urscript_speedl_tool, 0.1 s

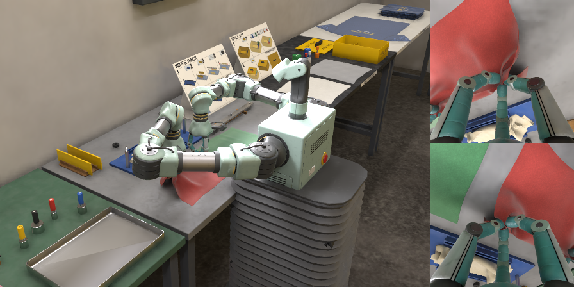R -56 942 1668, 0 100 0, -56 0 -83, 3, tips 0 -3 145, 11 8 142, -10 8 144. L -154 941 1520, 0 100 0, -57 0 -82, 3, tips 0 7 144, 10 -6 143, -8 -5 143. Base. Camera 1822, 0 48 88, 100 0 0

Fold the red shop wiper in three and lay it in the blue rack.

speedl(in_tool([-0.025, -0.035, -0.164, 0.01, -0.12, 0.00]), a=5) # right
rq_move(236) # right
set_thumb([0.000, 0.000, 0.000]) # right
set_index([0.000, 0.000, 0.000]) # right
set_middle([0.000, 0.000, 0.000]) # right
speedl(in_tool([-0.028, -0.034, -0.163, 0.01, -0.12, 0.00]), a=5) # left
rq_move(240) # left
set_thumb([0.000, 0.000, 0.000]) # left
set_index([-0.010, 0.000, -0.007]) # left
set_middle([0.000, 0.000, 0.000]) # left
set_base([0.000, 0.000, 0.00])
